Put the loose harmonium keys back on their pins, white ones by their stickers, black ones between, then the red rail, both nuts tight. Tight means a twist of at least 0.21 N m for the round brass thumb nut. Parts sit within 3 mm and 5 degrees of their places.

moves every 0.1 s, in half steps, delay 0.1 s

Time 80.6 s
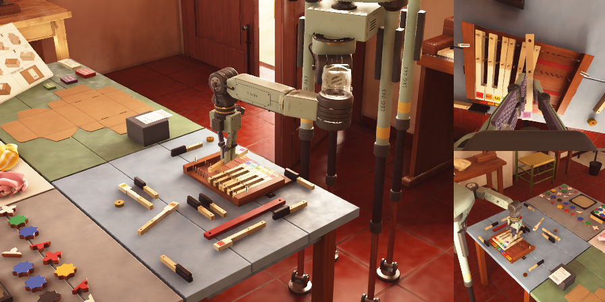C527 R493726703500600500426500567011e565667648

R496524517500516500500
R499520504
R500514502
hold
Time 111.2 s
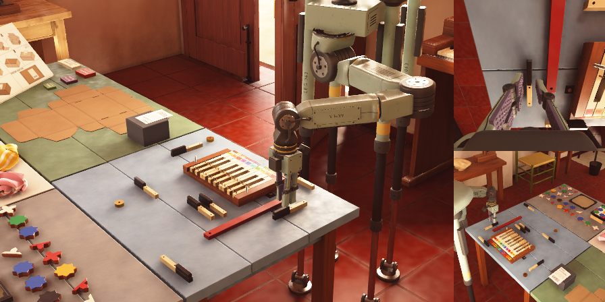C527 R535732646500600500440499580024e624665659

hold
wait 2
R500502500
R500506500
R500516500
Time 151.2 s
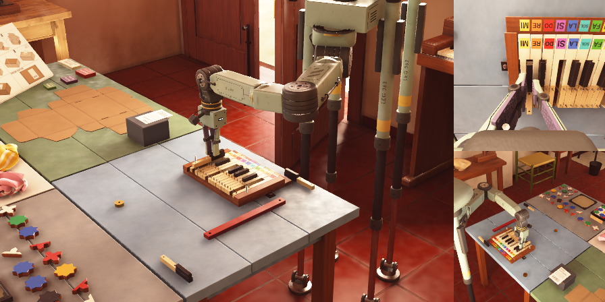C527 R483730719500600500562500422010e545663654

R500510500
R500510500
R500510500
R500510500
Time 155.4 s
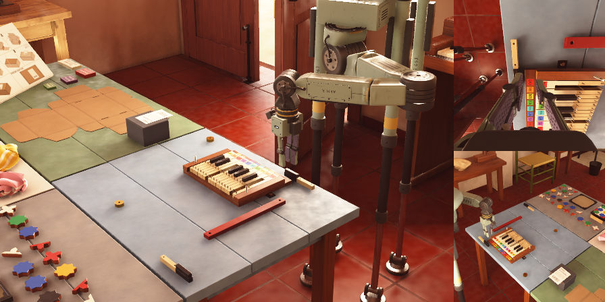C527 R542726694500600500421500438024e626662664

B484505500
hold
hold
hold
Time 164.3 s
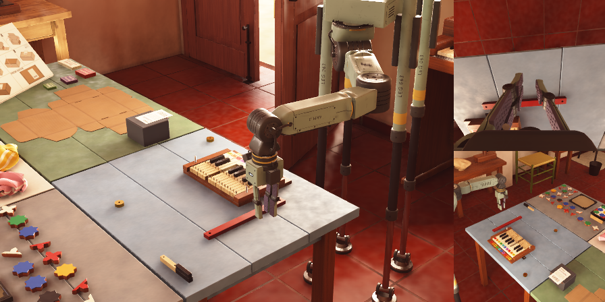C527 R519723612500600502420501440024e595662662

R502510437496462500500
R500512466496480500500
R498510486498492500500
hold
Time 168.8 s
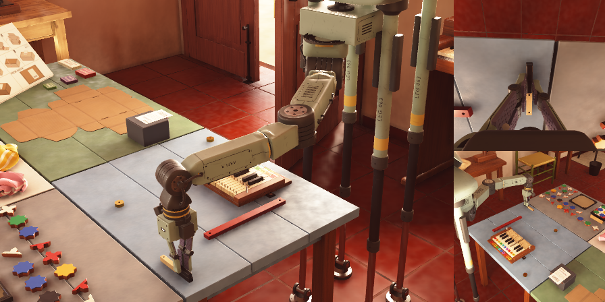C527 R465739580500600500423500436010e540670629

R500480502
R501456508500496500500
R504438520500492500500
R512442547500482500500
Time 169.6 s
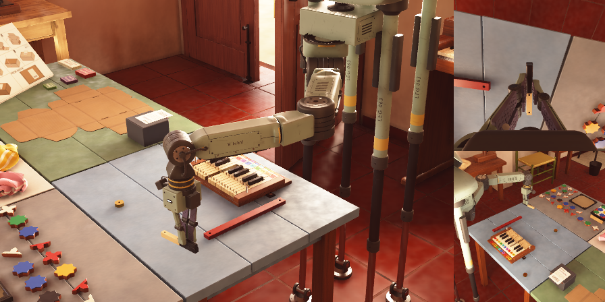C527 R468726595500600498436499423010e554663625

R532500629504454500500
R530500629504454500500
R530502631502454498500e528504499
R530502633502454498500
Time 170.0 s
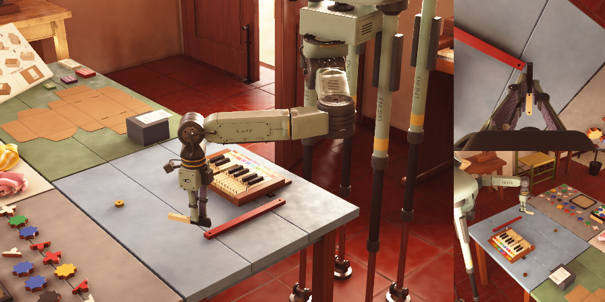C527 R474726618500600499460499408010e565661624

R530502631502454500500
R530498629504454500500
R530500631504454500500
R530500633502454500500e478504501
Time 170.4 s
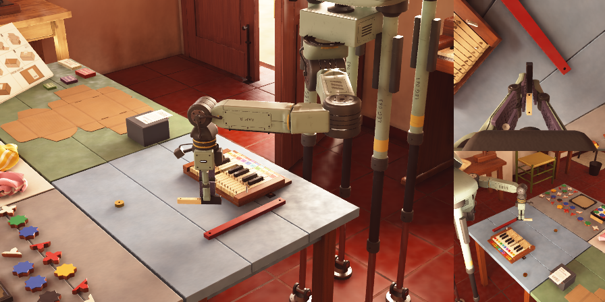C527 R481726648500600499496499400010e568661624

R530500631502454500500
R530500633502454500500
R530504629502454498500
R530500629502456498500
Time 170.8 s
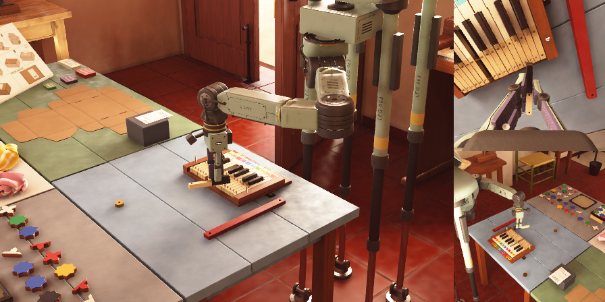C527 R487726675500600499528499404010e562662624

R529500625502456500500
R525500606502464500500
R518502580502472500500
R510506549502482500500
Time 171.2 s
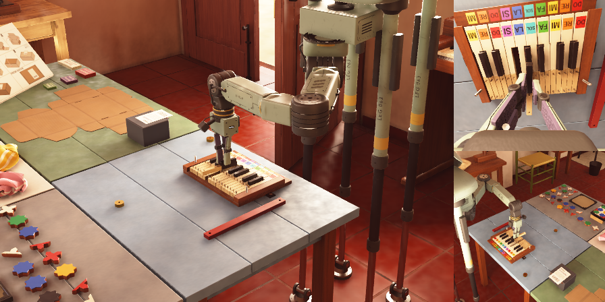C527 R493726699500600499555499416010e547661627

R505510522502492500500
R501510506
R500510502
hold
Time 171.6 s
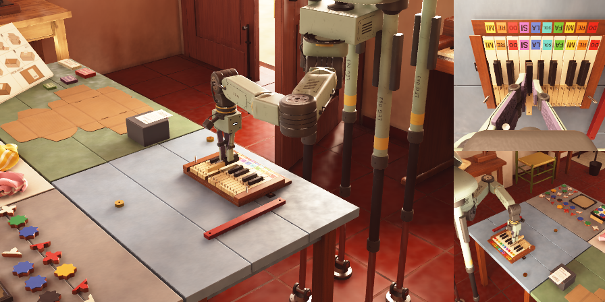C527 R495728706500600500562500421010e541662628

hold
hold
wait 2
R498500498500498500500
R498502498
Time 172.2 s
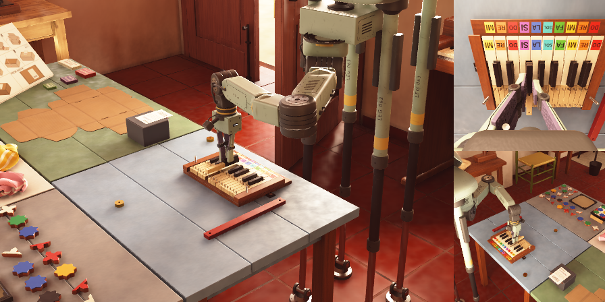C527 R495729706500600500562500421010e541663628

R498502498
R498504500
R498506500
R498508500
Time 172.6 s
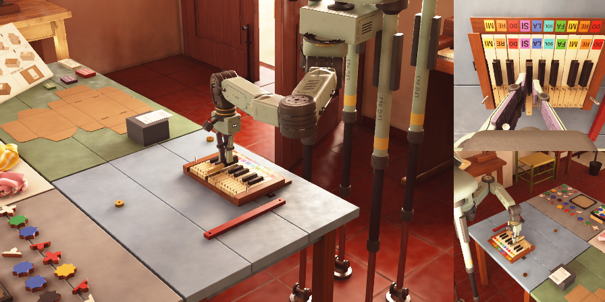C527 R494729706500600500562500422010e541663628

R500510500
R500510500
R500510500
R500510500
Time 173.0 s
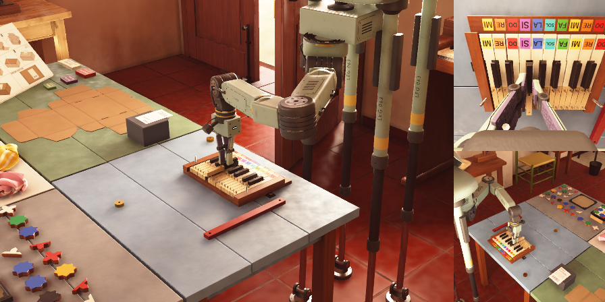C527 R494731706500600500562500422010e541664629

R500510500
R500510500
R500510500
R500510500
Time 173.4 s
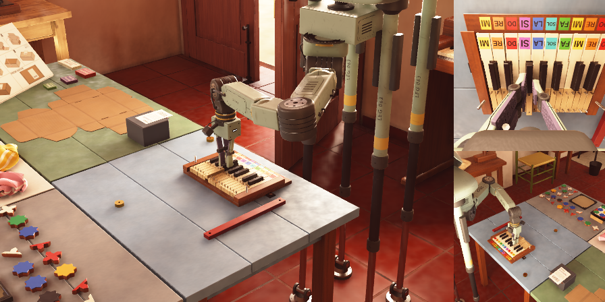C527 R494733706500600500562500422010e541665629

R500510500
R500508500
R500504500500500500510
R500502500500500500504
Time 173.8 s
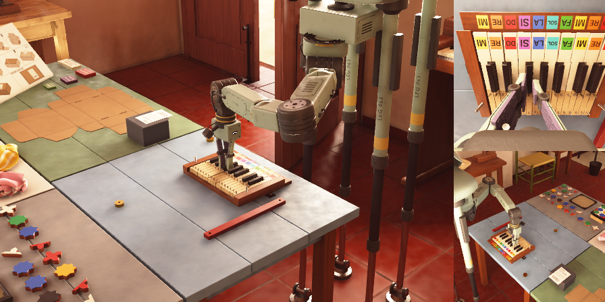C527 R494735706500600500562500422010e541666629

R500500500
hold
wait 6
R500492500
R502480500
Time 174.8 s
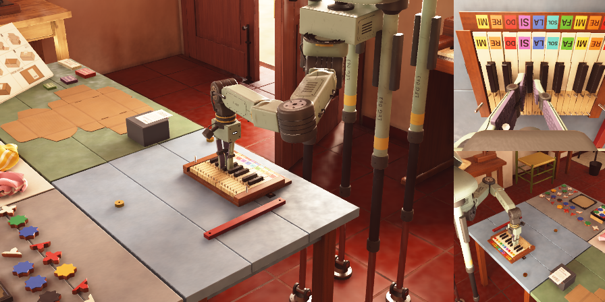C527 R494735706500600500562500422014e541666629

R503466492e510488497
R506460479500500500522e527484493
R513470454e557486485
R518484429
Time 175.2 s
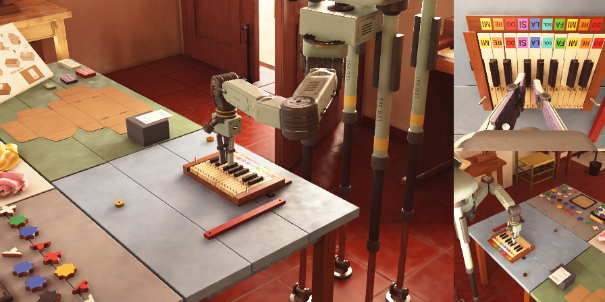C527 R495729704500600500562500422014e543663628

R525496404
R527500392
R528500386
R530500381e619500504
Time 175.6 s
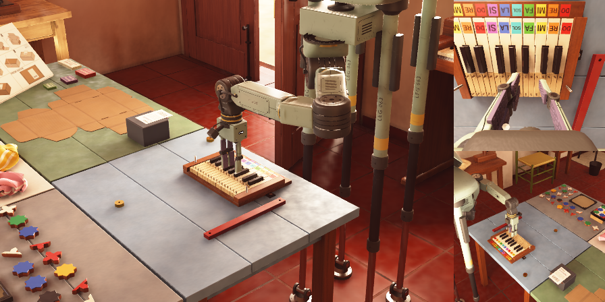C527 R499727686500600501562501422036e565661624

R530500383498498498500e606502511
R530502381e594500515
R527502390
R524502400
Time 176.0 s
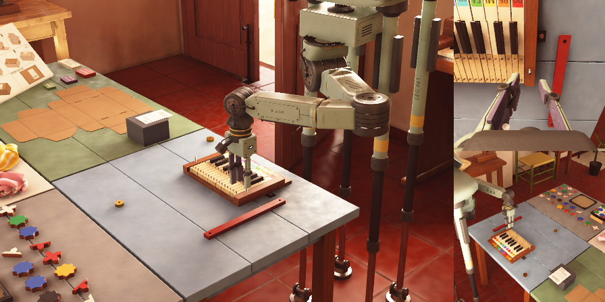C527 R506728662500600501563500422036e588662626

R519514425
R512518448
R507516473
R503510490
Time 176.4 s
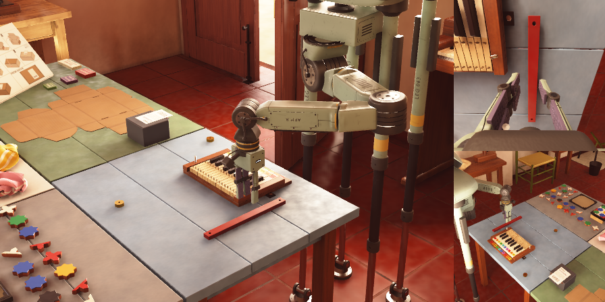C527 R510730645501600501563500422036e598662628

hold
hold
hold
R500500500
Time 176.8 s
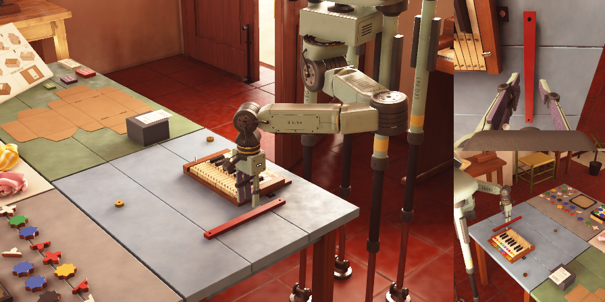C527 R510731644501600500563500422036e599663629

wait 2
R500502500
R500506500
R500514500
R500524500
R500530500500500502500
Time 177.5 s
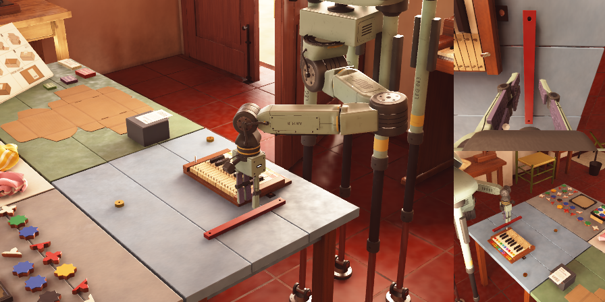C527 R510732644501600500563499422036e598663629

R500534500
R500534500
R500528500
R498518500
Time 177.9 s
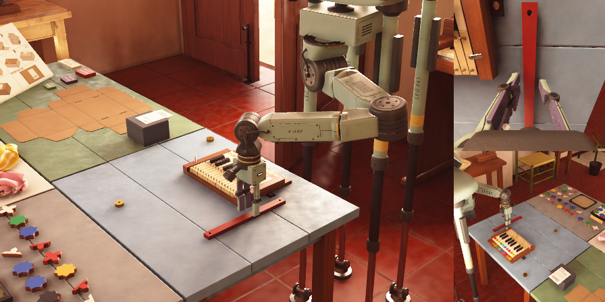C527 R510739644500600500563500422036e599667629

R500508500500500500464
R500502500
hold
R500502500
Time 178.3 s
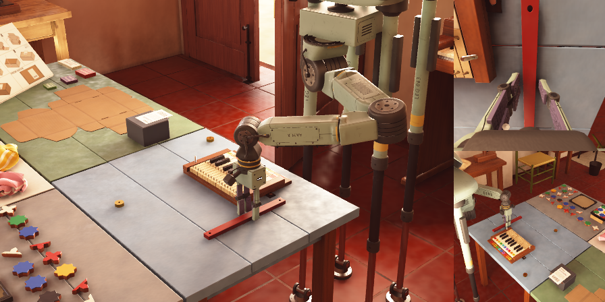C527 R510741644500600500563500422036e598668629

hold
hold
hold
hold
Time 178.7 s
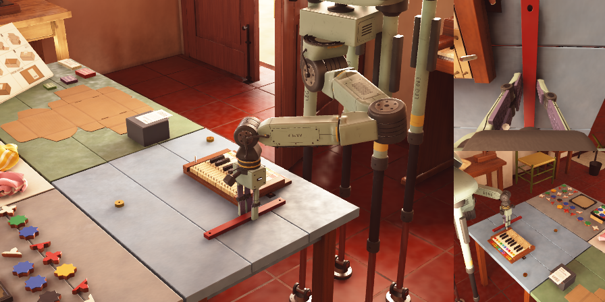C527 R510742644500600500563500422024e598668629

hold
R500490500
R500478500500502500500
R498454502500504500500
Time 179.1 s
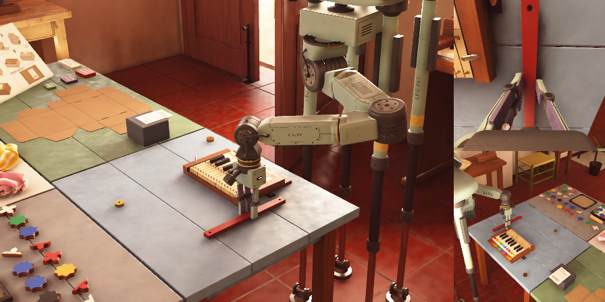C527 R510740644500600500563500422023e598668629

R497436506500508500500
R491432521500520500500
R485444538500536500500
R478468553500552498500e460490489
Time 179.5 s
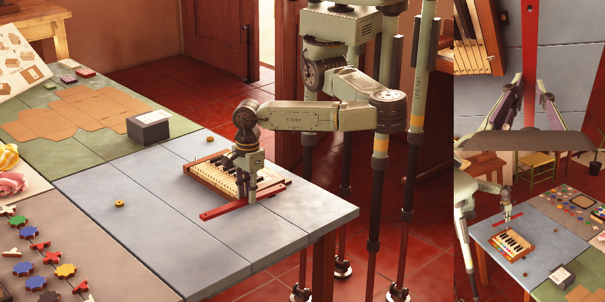C527 R509728647500600500554500416023e598661628

R474486564500562498500
R470498570502568500500
R471500572502572500500
R471500572502570500500
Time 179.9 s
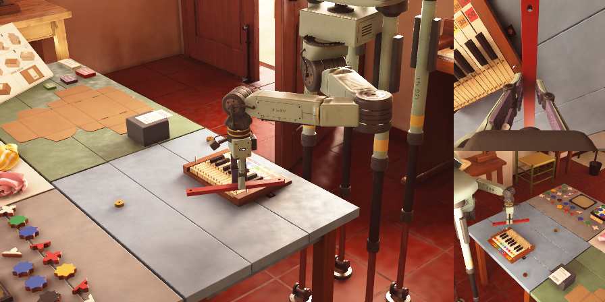C527 R503725660500600500512500401023e588660626

R469500572500570500500
R470500570500570502500
R471500572500572502500
R470500570502570500500
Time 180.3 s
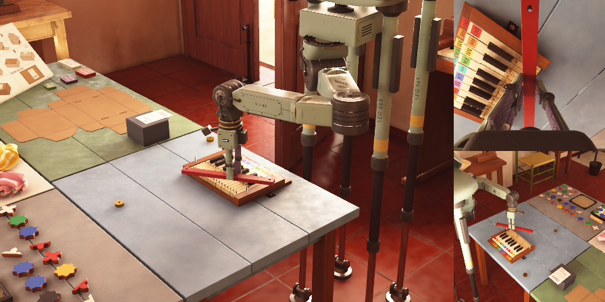C527 R497725675500600499462500408023e573660624

R472500566502566500500
R477500555502554500500
R483500542500540502500
R489504526500524500500
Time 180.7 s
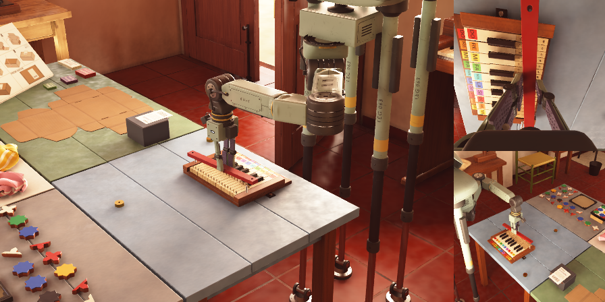C527 R492725687501600500427500432023e558660625

R495508511500512500500
R498510502
R500508500
hold
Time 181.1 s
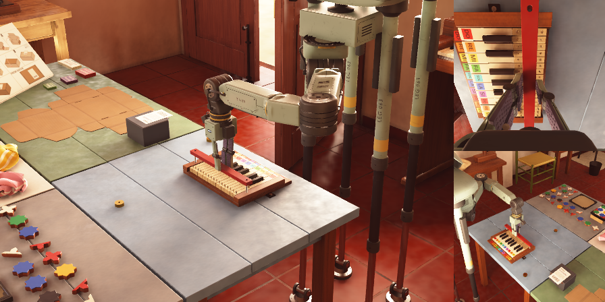C527 R491727690500600500421500438023e554660625

hold
R500500500
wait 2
R500502500
R500504502
R498506502
R498508500
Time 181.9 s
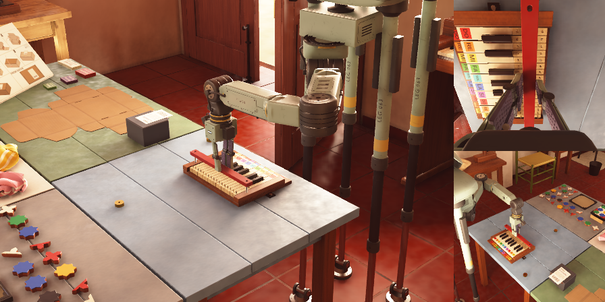C527 R491728690500600500421500438023e554661625

R500510498
R500512500
R500510500
R500510500
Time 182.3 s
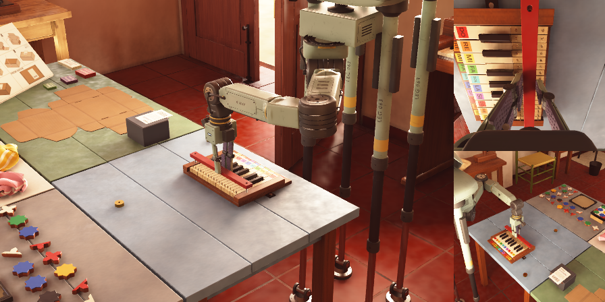C527 R491730690500600500421500438023e553662625

R500510500
R500510500
R500510500
R500510500
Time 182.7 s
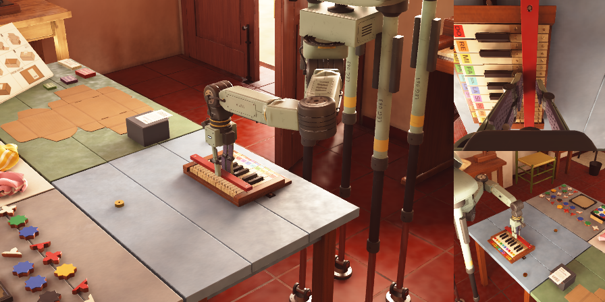C527 R491732690500600500421500438023e553663625

R500508500
R500506500
R500504500500500500510
R500502500500500500504
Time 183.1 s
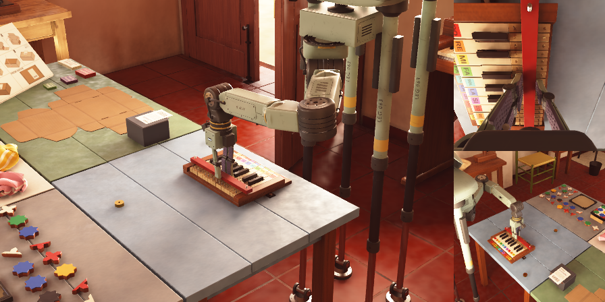C527 R491734690500600500421500438023e553664625

hold
hold
hold
hold
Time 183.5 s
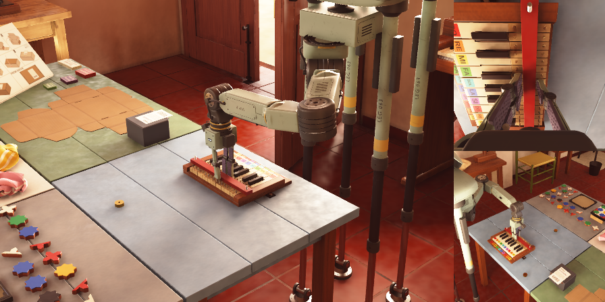C527 R491734690500600500421500438027e553664625

R500492500
R500482504500498500500
R498480516500494500500
R494486537500488500513
R490494566500476500500
